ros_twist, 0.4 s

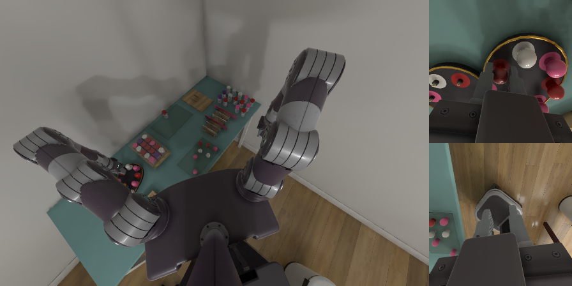R 298 -385 204, 0 0 -100, -65 -76 0, 28. L 392 446 40, 0 0 -100, -32 -95 0, 25. Base. Head -17 63. Camera 3 -17 881, 43 -14 -89, -30 -95 0

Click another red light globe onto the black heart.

right_twist: {linear: {x: -0.001, y: -0.001, z: 0.000}, angular: {x: 0.00, y: 0.00, z: 0.00}}
right_gripper: {position: 0.028}
left_twist: {linear: {x: 0.001, y: -0.001, z: 0.001}, angular: {x: -0.02, y: 0.01, z: 0.00}}
left_gripper: {position: 0.036}
cmd_vel: {linear: {x: 0.000, y: 0.000}, angular: {z: 0.000}}
head: {pan: 0.00, tilt: 0.00}
